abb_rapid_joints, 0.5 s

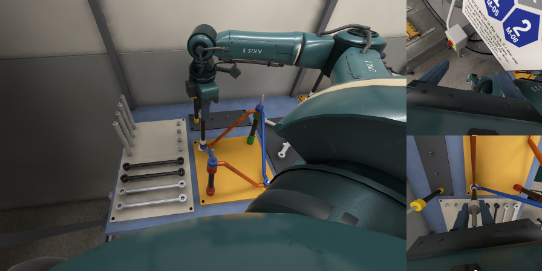R joints 77 71 -79 109 -95 90 150, 416 -347 173, 0 0 -100, -93 38 0, 25. L joints 77 129 7 126 151 -110 41, 108 321 525, 54 -2 -84, 9 -99 8, 110. Torso joints 489. Base. Head -42 48. Camera 88 -53 560, 50 -45 -74, -67 -74 0
T_ROB_R: MoveAbsJ [76.6,71.0,-79.1,109.5,-94.7,89.7,150.3], vmax, fine, tool0;
T_ROB_R: g_MoveTo 24.7;
T_ROB_L: MoveAbsJ [77.1,128.6,6.7,126.2,150.7,-110.1,41.0], vmax, fine, tool0;
T_ROB_L: g_MoveTo 110.0;
Set_torso [489.4];
Set_base [0.0,0.0,0.0];
Set_head [-42.0,48.0];

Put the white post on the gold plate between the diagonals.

T_ROB_R: MoveAbsJ [76.6,70.9,-79.2,109.5,-94.7,89.8,150.1], vmax, fine, tool0;
T_ROB_R: g_MoveTo 35.7;
T_ROB_L: MoveAbsJ [77.1,128.6,6.7,126.2,150.7,-110.0,41.0], vmax, fine, tool0;
Set_base [-0.1,0.2,0.0];
Set_head [-41.8,48.0];
